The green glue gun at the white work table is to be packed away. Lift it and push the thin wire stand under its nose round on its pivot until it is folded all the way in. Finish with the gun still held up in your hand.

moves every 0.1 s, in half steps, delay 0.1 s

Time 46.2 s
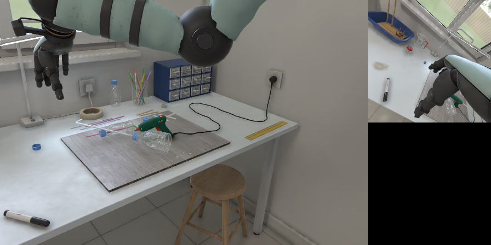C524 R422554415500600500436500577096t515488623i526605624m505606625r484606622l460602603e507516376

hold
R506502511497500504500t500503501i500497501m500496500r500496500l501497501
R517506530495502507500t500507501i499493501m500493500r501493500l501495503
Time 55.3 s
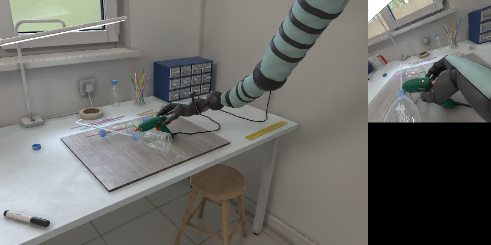C524 R480620525426558467456496590037t515520624i523573625m505573625r487573622l466574609e564552462

Rt500504500i500496500m500495500r500495500l501495500
Rt500504500i500496500m500495500r500495500l501495500
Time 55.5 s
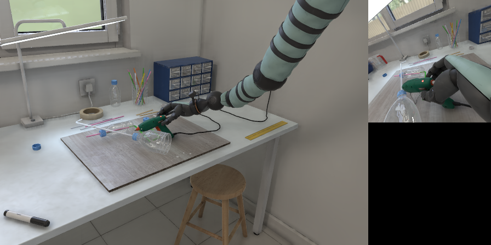C524 R480620525426558467456496590032t515523624i523571625m505570625r487571622l467571609e564552462

Rt500504500i500496500m500495500r500495500l501495500
Rt500504500i500496500m500495500r500495500l501495500
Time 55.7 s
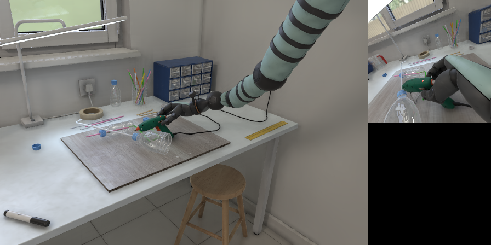C524 R480620525426558467456496590027t515525624i522568625m505567625r487567622l468568609e564552462

Rt499500500i500496500m500495500r500495500l501495500
Ri500501500m500495500r500495500l501495500
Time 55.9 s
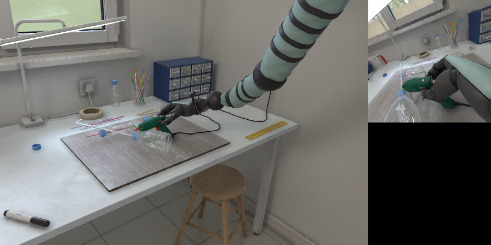C524 R480620525426558467456496590024t515526625i522566625m505564625r488564622l468564609e564552462

Rt501510498i500496499m500498499
Rt503528491i499488496m500496497
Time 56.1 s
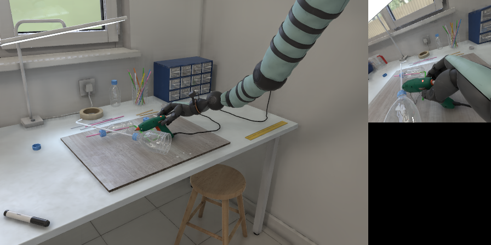C524 R480620525426558467456496590024t515524625i522565625m505562626r488561622l469561609e564552462

Rt505541482i498480493m500491495
R500498500t505541480i498478492m500488495r501493497
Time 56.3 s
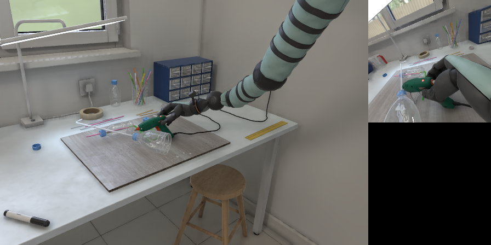C524 R480620525426558467456496590021t515528624i522565625m505562626r488560622l469560609e564552462

R501488506t506540480i498476491m500487494r501492497l500499500
R501474515t506539481m500486494
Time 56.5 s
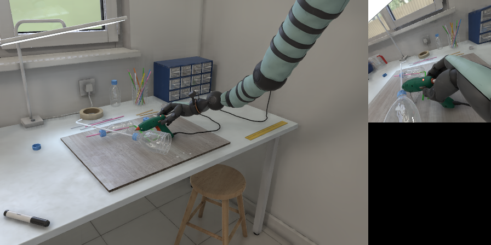C524 R480620525426558467456496590019t514530624i522566625m505563625r488561622l469559609e564552462

R502462521i498475490
R502452521
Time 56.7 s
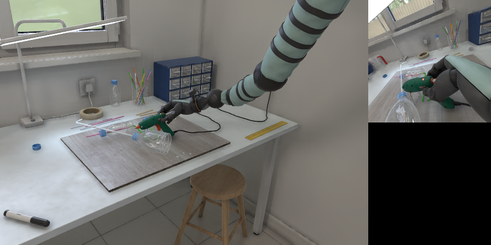C524 R480617526426558467456496590019t515530624i522566626m505563625r488560622l469559609e564553461

R505438515
R506426509
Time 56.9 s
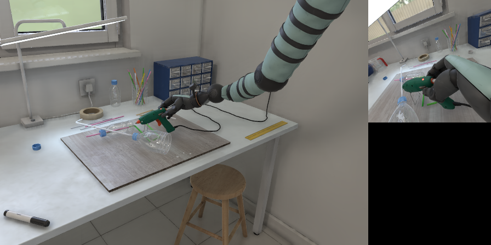C524 R480612528426558467456496590019t515530624i522566625m505562625r488560622l470559609e565553461

R514424501502504500500
R524426492502510502500
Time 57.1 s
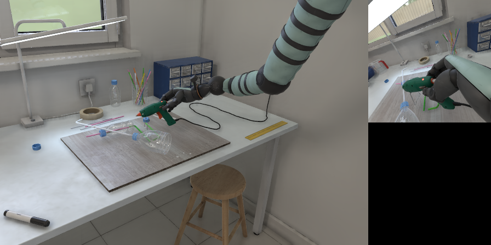C524 R481604529426558467456496590019t515530624i522566625m505562625r488560622l470559609e566555458

R539450469499520504500
R552476451499528504500
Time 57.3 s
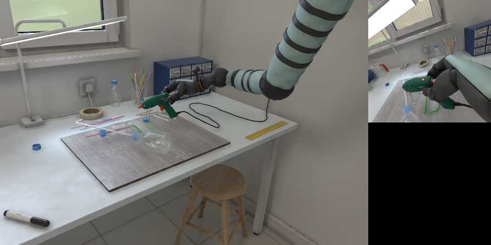C524 R484595529424558470460495591019t515530624i522566625m505562625r488560622l470559609e568558453

R561494437501532506500
R561498439503534507500
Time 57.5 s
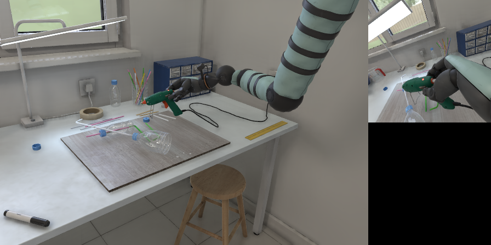C524 R489593524421557478470495595019t515530624i522566625m505562625r488560622l470559609e572563440

R557500438501534506500
R555500439501532506500
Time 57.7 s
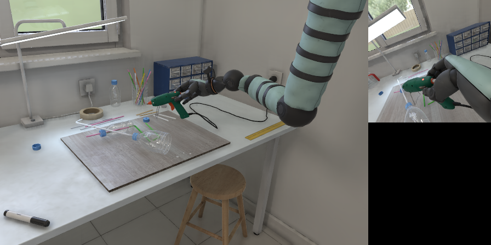C524 R496592517418556489483493598019t515530624i522566625m505562625r488560622l470559609e575567425

R551500447501528504500
R546500454501526504500
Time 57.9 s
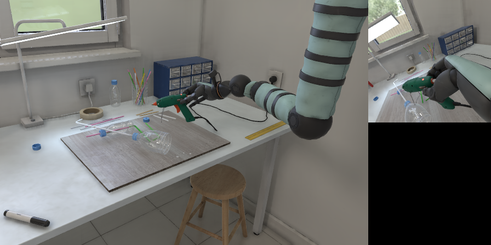C524 R502592511416554500495493600019t515530624i522566625m505562625r488560622l470559609e578568410

R536500462501522504500
R531502467501518504500
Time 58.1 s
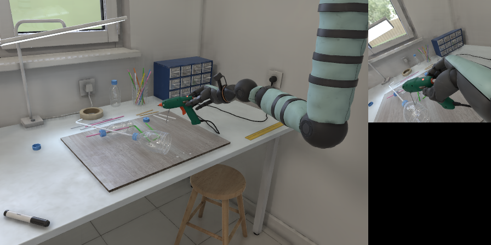C524 R507592506416553508505493600019t515530624i522565625m505562625r488560622l470559609e581567400

R520500482502512502500
R507500493
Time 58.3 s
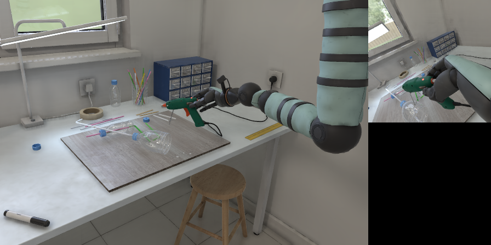C524 R511592502416552515512493599019t515530624i522565625m505562625r488560622l470559609e584566393

hold
hold
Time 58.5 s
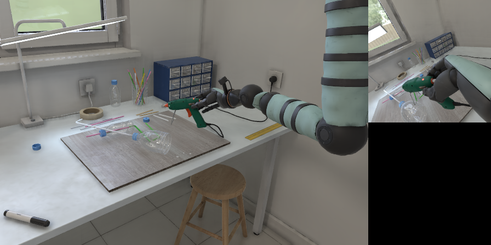C524 R512592501416552516515492599019t515530624i522565625m505562625r488560622l470559609e585565391

hold
hold
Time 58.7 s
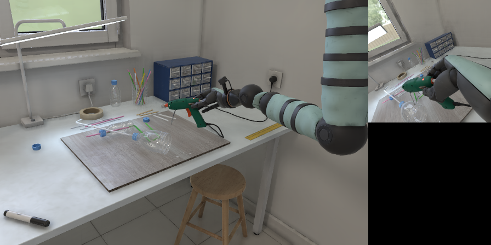C524 R512592501416551516515492599019t515530624i522565625m505562625r488560622l470559609e585565391

B499501498
B495506489
B489515475
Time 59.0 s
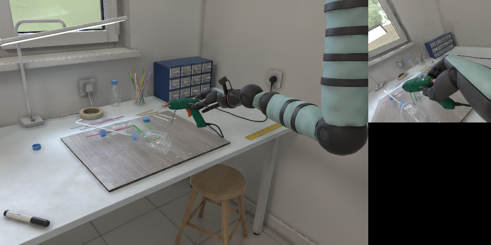C524 R512592501416551517515492599019t515530624i522565625m505562625r488560622l470559609e585565391

R499502496 B483524461
B478531449
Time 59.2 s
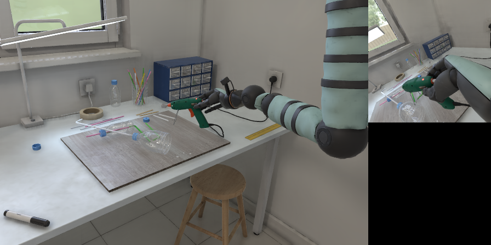C524 R515592500417551521519492598019t515530624i522565625m505562625r488560622l470559609e583565387

B474536440
B472540433
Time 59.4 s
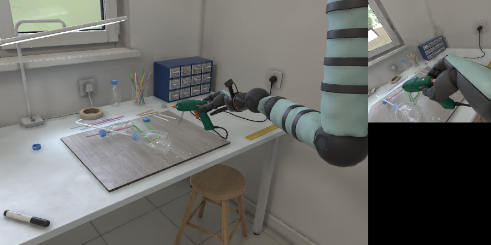C524 R520592496419551528528492596019t515530624i522565625m505562625r488560622l470559609e579565379

B471543430
B471544429
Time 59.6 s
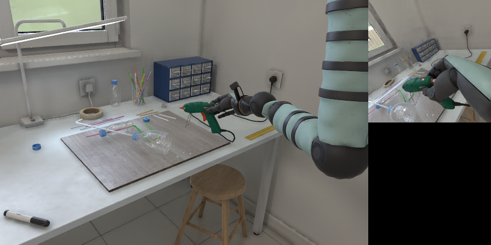C524 R527592490422552536538492592019t515530624i522565625m505562625r488560622l470559609e573565369

B471542431
B474538437
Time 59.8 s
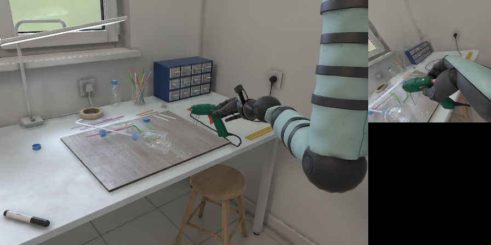C524 R532592484427551544548492588019t515530624i522565625m505562625r488560622l470559609e565565358

B477532446
B482526457
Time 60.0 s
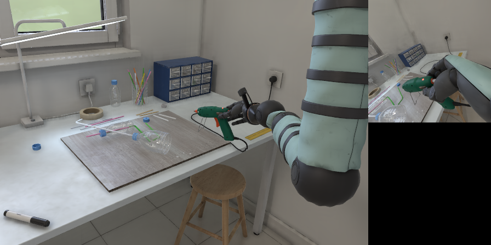C524 R537592478431551551556492583019t515530624i522565625m505562625r488560622l470559609e557565349

B487518470
B493509484
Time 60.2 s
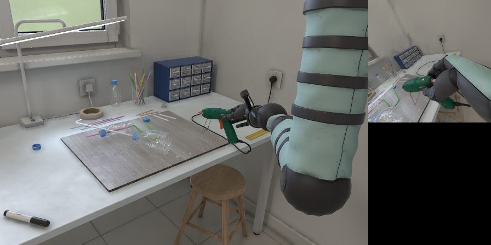C524 R539592474434551555561492579019t515530624i522565625m505562625r488560622l470559609e551565344

Rt507539481
hold
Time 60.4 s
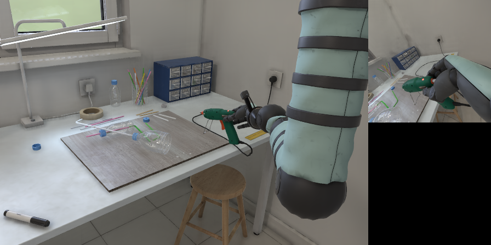C524 R540592473436551557562492578019t515530624i522566625m505562625r488560622l470559609e548565341

hold
hold
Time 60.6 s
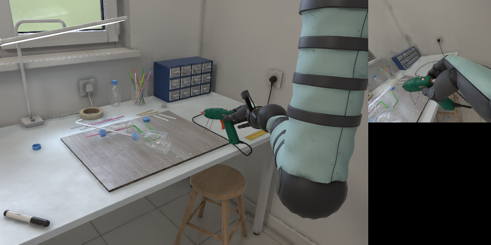C524 R540592474435551556562492578019t516530624i522566625m505562625r488559621l470559609e548565342

hold
R506520491504506503500
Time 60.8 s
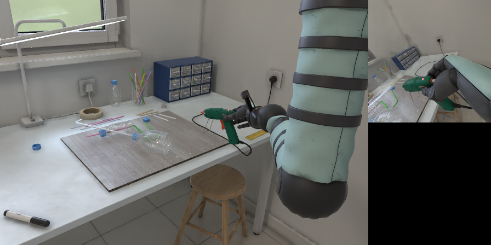C524 R540592474435551556562492578019t516529624i522566625m505562625r488558621l470559609e548565342

R512542482506512503500
R516560471507514505500
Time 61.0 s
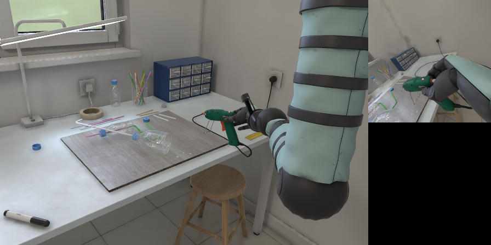C524 R541595473437550559564492576019t516529624i522566625m505562625r488558621l470559609e548565341

R520570471509518506500
R520582469507518505500
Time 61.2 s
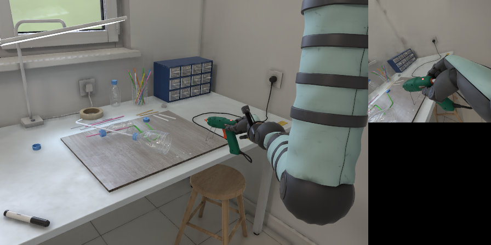C524 R543602470439546564569491572019t517529624i522566625m505561625r488558621l470559609e548564338

R518586473507516505500
R514582482506512503500
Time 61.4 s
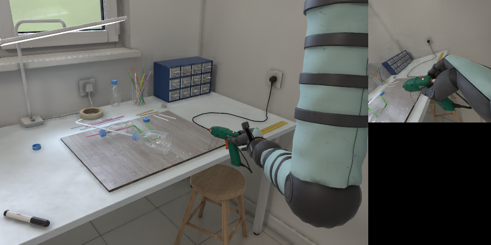C524 R545611466443544569574490567019t517529624i522566625m505561625r488558621l470559609e550564336

R508576489504508501500t504539481i498475489r500495498
R503564496
